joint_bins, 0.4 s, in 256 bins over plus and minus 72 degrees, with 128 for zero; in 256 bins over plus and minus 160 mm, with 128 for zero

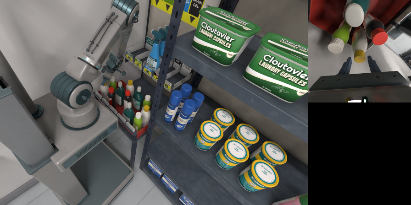R joints -6 52 23 120 19 17 -123, 381 253 212, -24 33 -91, -80 -60 -1, 49. Torso joints 599. Base. Camera -126 -469 1000, 58 34 -75, 63 -77 14

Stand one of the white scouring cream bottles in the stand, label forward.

128 131 128 127 129 126 127 113 128 128 128 128
